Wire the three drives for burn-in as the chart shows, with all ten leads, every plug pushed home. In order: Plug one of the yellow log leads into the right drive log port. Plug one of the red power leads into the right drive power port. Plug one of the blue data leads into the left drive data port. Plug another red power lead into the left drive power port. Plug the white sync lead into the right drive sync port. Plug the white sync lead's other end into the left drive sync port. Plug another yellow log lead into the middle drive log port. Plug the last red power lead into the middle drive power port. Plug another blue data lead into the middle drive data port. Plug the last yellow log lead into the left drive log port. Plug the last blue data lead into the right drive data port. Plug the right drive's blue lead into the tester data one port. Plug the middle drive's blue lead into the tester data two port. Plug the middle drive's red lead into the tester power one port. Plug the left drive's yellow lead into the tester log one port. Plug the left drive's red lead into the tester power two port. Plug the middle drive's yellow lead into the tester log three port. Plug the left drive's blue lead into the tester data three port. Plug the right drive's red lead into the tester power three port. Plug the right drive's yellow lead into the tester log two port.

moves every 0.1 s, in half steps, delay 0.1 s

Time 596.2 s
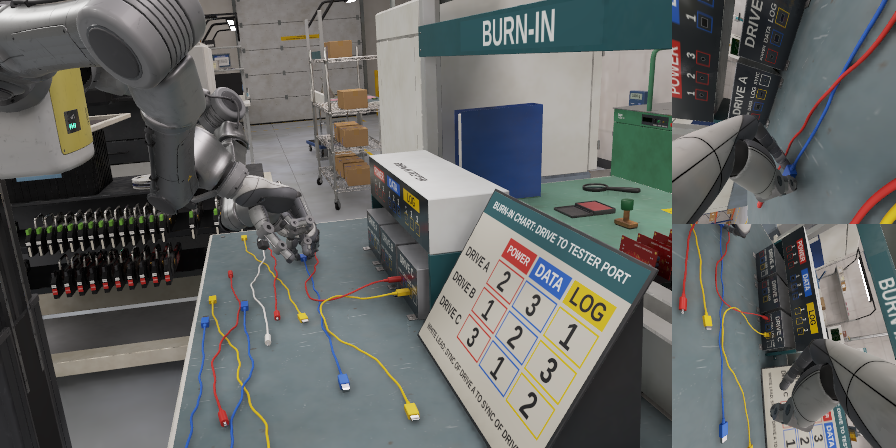C516 R477581484541582460570500572011t515531634i516570635m507547580r489543571e447491413 L468629618492581558401500485004t516465635i517436636m507453580r489457571e418533648

Lt503474490i504522490r500500497
Lt503473490i504523490m500500496r500500497
Lt503474490i504524490m500500497r500500497
Lt503475490m500500497r500500497
Lt503475490m500500497r500500497
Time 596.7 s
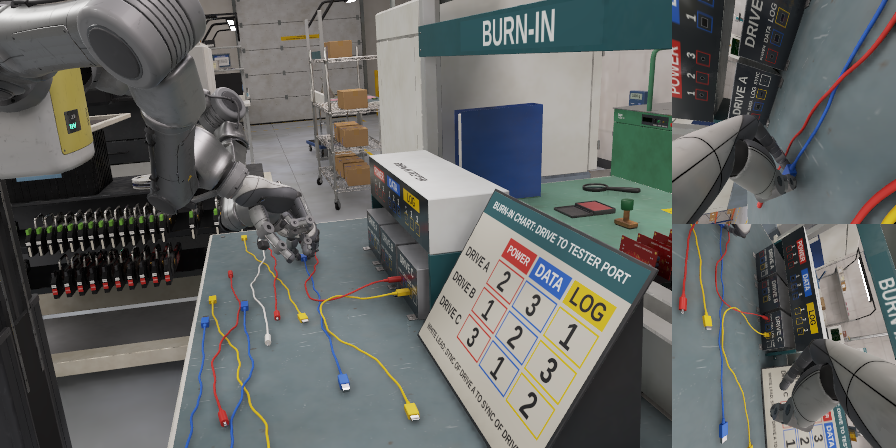C516 R477581484541582460570500572011t515531634i516570635m507547580r489543571e447491413 L469629618492581558401500485002t516463635i517437635m507453576r489457568e418533648

Lt503475490m500500497r500499497
Lt503475490m500500497r500499497
L498496500t503475490m500500497r500499497
L498486498t503475490m500500497r500499497
L499468492500504500500t502479492i503521491m500500497
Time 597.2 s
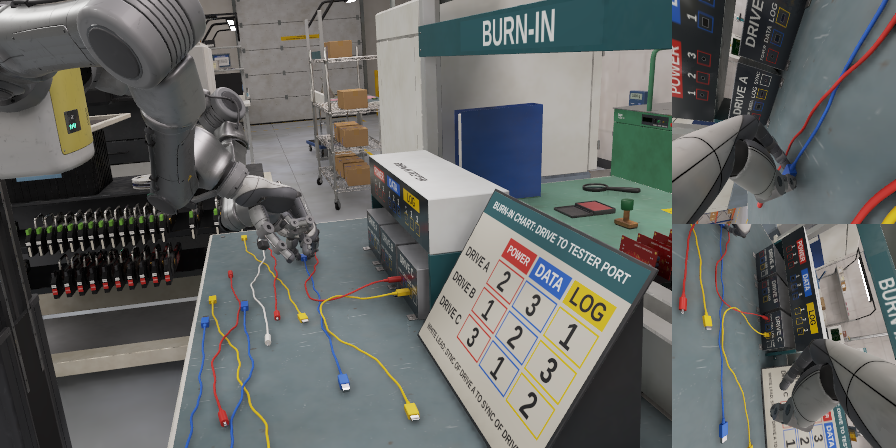C516 R477581484541582460570500572011t515531634i516570635m507547580r489543571e447491413 L468629618492581558401501485002t516463634i518437636m507452571r489455563e418533648

L500450484500510500500t501486496i501514495m500499497r500499498e511466509
L499428476500516500500t501489497i501512496r500498499e516450512
L500416470500522502500t502486496i502514495e514442514
L503416471500528502500t502482494i503516494e508438519
L505430477500534502500t503480493i503518493
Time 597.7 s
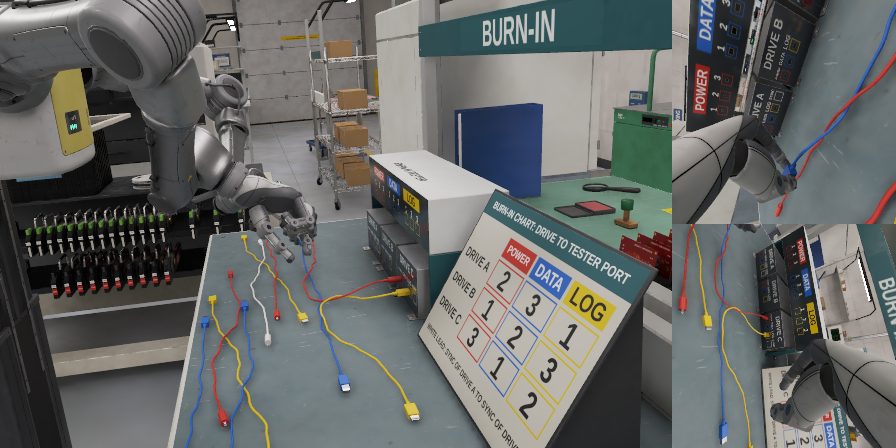C516 R477581484541582460570500572011t515531634i516570635m507547580r489543571e447491413 L469615613498581559400500497003t516464635i518437635m507451568r489453560e420523652

L507456491502536502500t503478492i503521491
L506478503500536502500t503476491i503523490
L507494509500538500500t503475490i503524489
L507498511500538500500t503475491e479470527
L508500513500538500500t503475491e479472525
